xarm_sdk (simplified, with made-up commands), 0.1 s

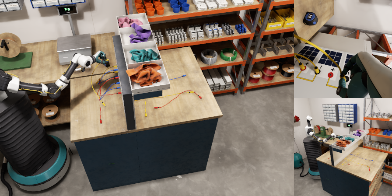R 697 -455 281, 64 -56 -53, 69 72 8, 2, tips 18 34 107, 18 57 109, 7 45 62, -10 44 56, -23 42 51. Base. Camera -464 -1761 1691, 53 42 -73, 60 -80 -3
arm.set_servo_cartesian([697.0, -454.7, 281.4, 171.0, 57.7, 128.4])
arm.set_gripper_position(18)
arm.move_thumb(17.5, 34.2, 106.7)
arm.move_index(18.4, 57.3, 108.5)
arm.move_middle(6.6, 45.1, 62.2)
arm.move_ring(-10.0, 43.8, 55.6)
arm.move_little(-22.5, 41.7, 50.8)
base.move(0.0, 0.0, 0.0)

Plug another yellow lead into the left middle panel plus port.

arm.set_servo_cartesian([728.9, -447.0, 241.4, 149.7, 46.6, 115.8])
arm.set_gripper_position(0)
arm.move_thumb(21.3, 60.1, 88.7)
arm.move_index(24.3, 33.2, 87.6)
arm.move_middle(6.6, 45.4, 62.5)
arm.move_ring(-10.6, 43.8, 55.3)
arm.move_little(-21.5, 42.1, 50.5)
